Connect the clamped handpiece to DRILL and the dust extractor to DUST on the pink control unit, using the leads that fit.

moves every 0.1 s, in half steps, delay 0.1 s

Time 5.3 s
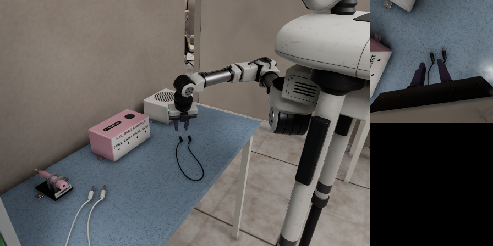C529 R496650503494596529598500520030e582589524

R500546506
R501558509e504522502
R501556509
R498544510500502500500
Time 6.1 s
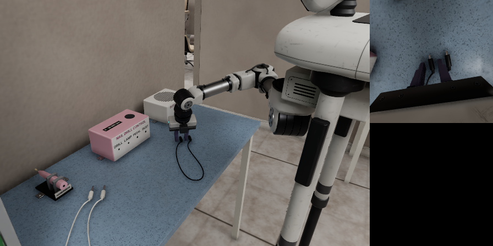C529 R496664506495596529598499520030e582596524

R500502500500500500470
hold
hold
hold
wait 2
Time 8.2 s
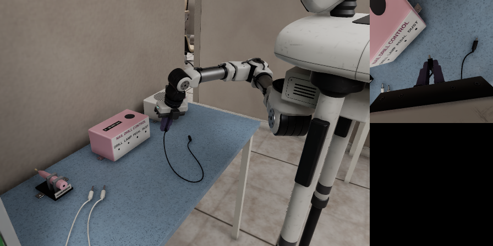C529 R477640484472595515582516555011e573590524

R419522402511456494500e377496474
R422538410513458490500e375490462
R426548422514464486500
R429552452513472490500
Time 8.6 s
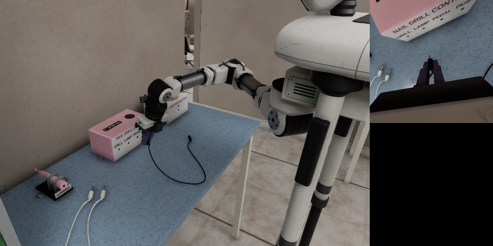C529 R461645466473595513562507578011e549589519

R434548482509480493500
R449534508503490497500
R469520513503496499500
R485508511
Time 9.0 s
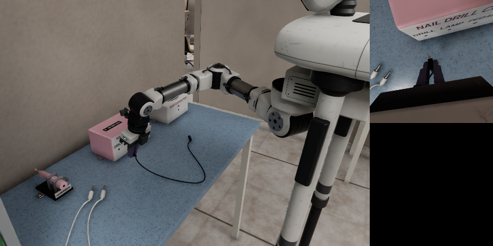C529 R449654462476596515553500585011e533592512

hold
hold
hold
R493500506
R484500513
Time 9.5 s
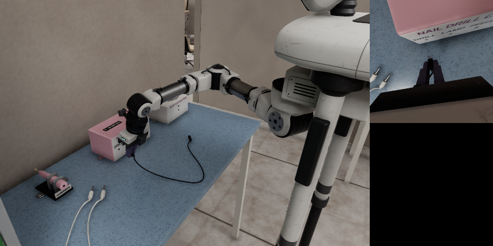C529 R448654463476596516552499585011e533592511

R475500520
R472500521
R474500517
R478500513
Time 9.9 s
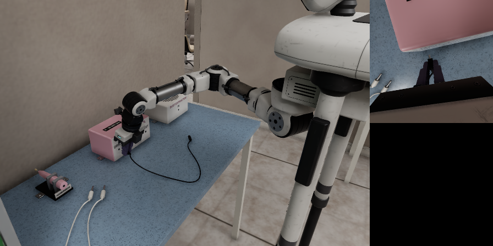C529 R443654467476596516553499585011e531593510

R480500511
R482500512
R482500512e493494495
R479500515
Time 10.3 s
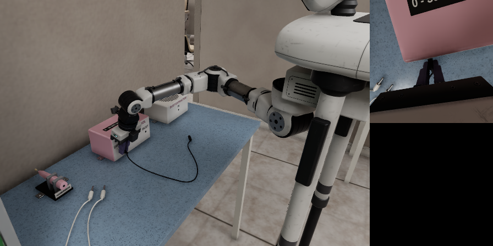C529 R440654469477596516553499585011e530594509

R480500511
R483502510
R494502504
R501502498
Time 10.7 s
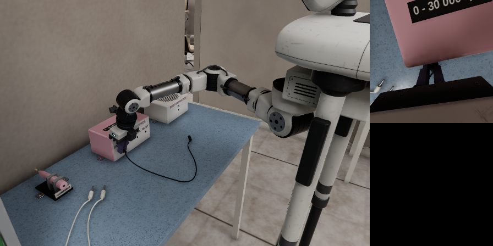C529 R439654469478596516553499585011e529593509

hold
R501500498
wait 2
R501500498498498499519
hold
